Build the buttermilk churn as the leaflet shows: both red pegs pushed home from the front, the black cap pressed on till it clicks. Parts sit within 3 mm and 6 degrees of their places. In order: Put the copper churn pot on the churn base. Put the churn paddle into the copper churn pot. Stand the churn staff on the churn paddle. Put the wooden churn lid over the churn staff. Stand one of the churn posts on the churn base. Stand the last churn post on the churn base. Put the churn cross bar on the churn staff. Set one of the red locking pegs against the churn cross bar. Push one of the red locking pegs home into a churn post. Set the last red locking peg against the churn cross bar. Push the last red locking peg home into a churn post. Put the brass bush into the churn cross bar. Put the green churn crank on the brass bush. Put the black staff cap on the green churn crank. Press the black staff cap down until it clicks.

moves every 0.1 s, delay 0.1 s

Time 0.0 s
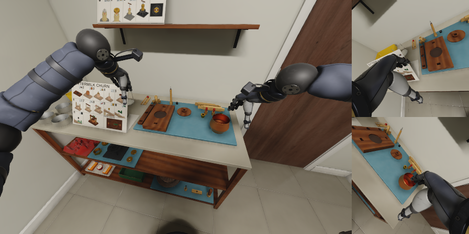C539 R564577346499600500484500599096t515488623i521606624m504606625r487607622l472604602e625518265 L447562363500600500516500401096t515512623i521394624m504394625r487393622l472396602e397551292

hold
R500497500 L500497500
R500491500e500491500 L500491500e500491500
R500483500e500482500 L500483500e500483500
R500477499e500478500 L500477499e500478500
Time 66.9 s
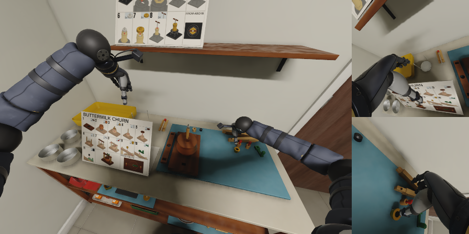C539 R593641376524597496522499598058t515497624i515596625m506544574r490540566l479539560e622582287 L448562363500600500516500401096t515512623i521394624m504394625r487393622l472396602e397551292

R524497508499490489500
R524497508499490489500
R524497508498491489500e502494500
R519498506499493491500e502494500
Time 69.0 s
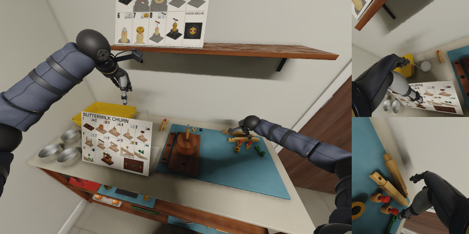C539 R611639382550586500499500600092t515493624i524599626m506601626r490540566l479539560e623579287 L448562363500600500516500401096t515512623i521394624m504394625r487393622l472396602e397551292

Rt500511500i500491500m500489500
Rt500510500i500490500m500488500
Rt500513500i500489500m500488500
Rt500512500i500490500m500488500
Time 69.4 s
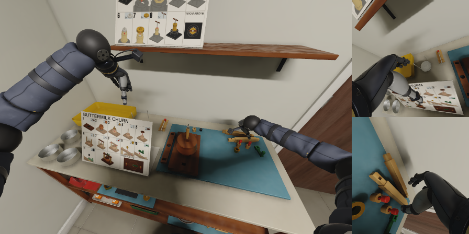C539 R611639382550586500499500600060t515510625i524585626m506585625r490540566l479539560e623579287 L448562363500600500516500401096t515512623i521394624m504394625r487393622l472396602e397551292

Rt500510500i500489500m500488500
Rt500499500i500499500m500498500
Rt501508498i500494499m500495499r500501499l500500499
Rt500502500i500495500m500496500r500501500
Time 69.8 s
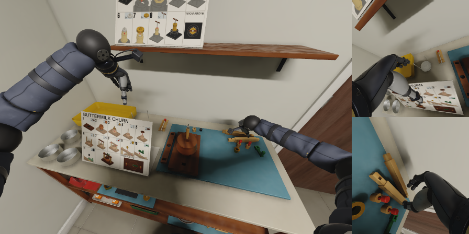C539 R611639382550586500499500600041t515519625i524576626m506575626r490540566l479539560e623579287 L448562363500600500516500401096t515512623i521394624m504394625r487393622l472396602e397551292

Rt500504500m500495500
Rt500506499i500497499m500497499
Rt501521495i499490498m499490497r500500497l500501498
R500504500t500503499i500497499m500498499r500499500l500501500
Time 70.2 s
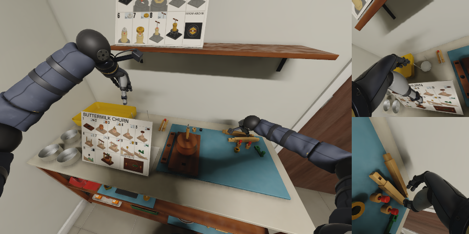C539 R611639382550586500499500600030t515525624i524570625m506570625r490541566l479539559e623579287 L448562363500600500516500401096t515512623i521394624m504394625r487393622l472396602e397551292

R500512501501499500500t499494502i500502501m500502502l500500501
R500517501m500505502r500500502
R500517501500499500500t500494501m500502501
R500512501500499500500
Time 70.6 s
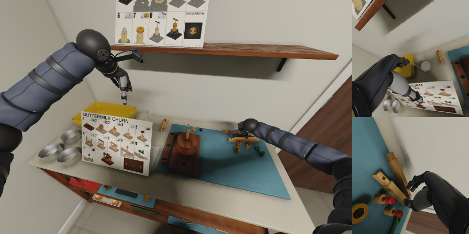C539 R611644382550586501498500600028t515526625i523569625m506569625r490540566l479539559e623580287 L448562363500600500516500401096t515512623i521394624m504394625r487393622l472396602e397551292

hold
hold
hold
R500508500
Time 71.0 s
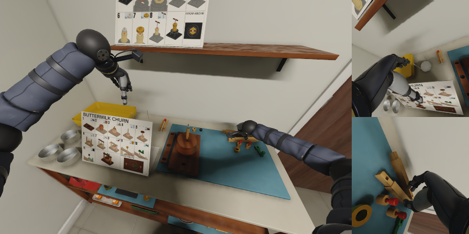C539 R611646383550586502497499600029t515525624i523569626m506569625r490540566l479539560e622582287 L448562363500600500516500401096t515512623i521394624m504394625r487393622l472396602e397551292

R500515500
R500518500
R500515500
R500509499
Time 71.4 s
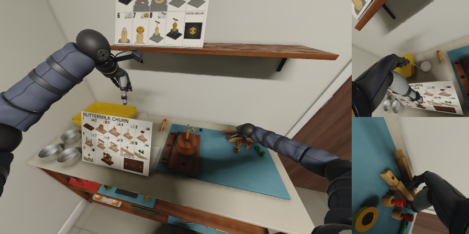C539 R611652383550586502497500600029t515525624i523569626m506569625r490540566l479539560e621584288 L448562363500600500516500401096t515512623i521394624m504394625r487393622l472396602e397551292

hold
hold
R500501501
Rt500504500i500495500m500496500
Rm500496500
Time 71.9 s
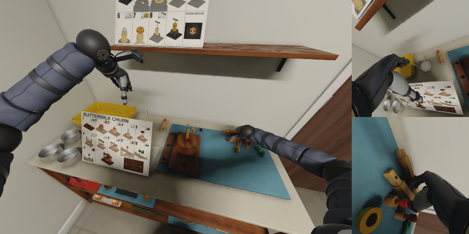C539 R611653383550586502497499600029t515525624i523569626m506568625r490540566l479539560e620585288 L448562364500600500516500401096t515512623i521394624m504394625r487393622l472396602e397551292

Rt500504500i500494500m500496500
Rt500504500i500494500m500495500
Rt500499500i500494500m500495500
Rt500501500i500498500m501500500
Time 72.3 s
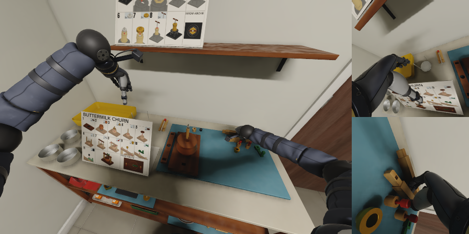C539 R611654383550586502497499600019t515528624i524563626m506563626r490540566l479539560e620585288 L448562363500600500516500401096t515512623i521394624m504394625r487393622l472396602e397551292

Rt500507499i500498499m500499499r500500499l500500499
Rt501513497i499497498m500498498r500500497l500500497
Rt501514496i499495498m499495498l501500497
Ri499494498r500500497
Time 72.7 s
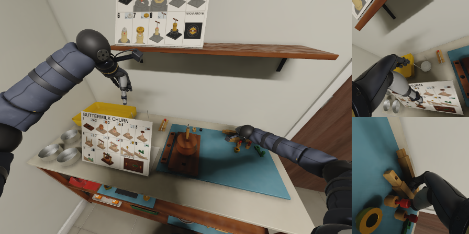C539 R611654383550587502497500600018t515530624i524562626m506563625r490540564l479539558e620585288 L448562363500600500516500401096t515512623i521394624m504394625r487393622l472396602e397551292

R500497500t501512497i499491498m500493498r500500497l501501498
R499488500l500500498
R497477500500500502500r500500497l500500498
R492471499501500505500t501513496r500500497l500500498
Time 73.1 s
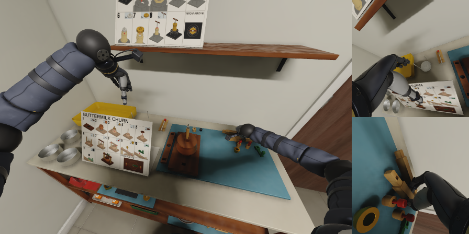C539 R611650383550587502497499600017t515529624i524561626m507562625r491540561l479540555e621584288 L448562363500600500516500401096t515512623i521394624m504394625r487393622l472396602e397551292

R486470499501501508500
R477474500501502512500i499493497r499501497l500501498
R471481501501502516500
R468485501501502517500e501494501
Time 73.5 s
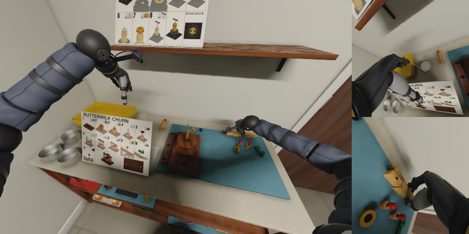C539 R603639383536593503499498600017t515529624i524561626m507562625r490541558l479540553e623580287 L448562364500600500516500401096t515512623i521394624m504394625r487393622l472396602e397551292

R467485501502502518500i499493498r500501499l500501499
R467486500502502518500
R468486500502502518500
R467486500502502518500r500501499
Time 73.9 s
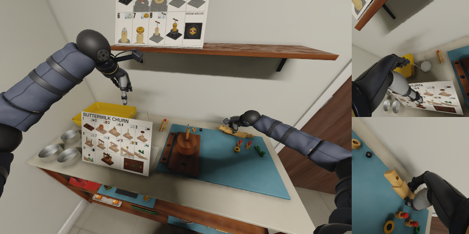C539 R587633383510599504503496600017t515529624i524561625m507562625r490542557l478541551e623579287 L448563363500600500516500401096t515512623i521394624m504394625r487393622l472396602e397551292

R467487500501502518500
R467487500501501519500
R467487501502501519500
R468487500502502518500
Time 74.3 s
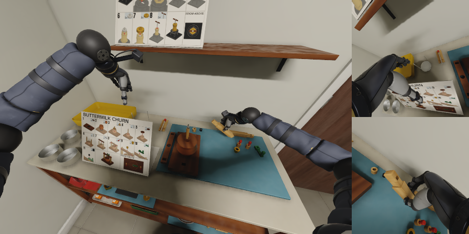C539 R573628383486599506506495600017t515529624i524561625m507562625r490542556l478541551e623580287 L448563363500600500516500401096t515512623i521394624m504394625r487393622l472396602e397551292

R467487500502502518500
R467487500502502518500
R467488501502502518500e497504503
R467488500501502518500
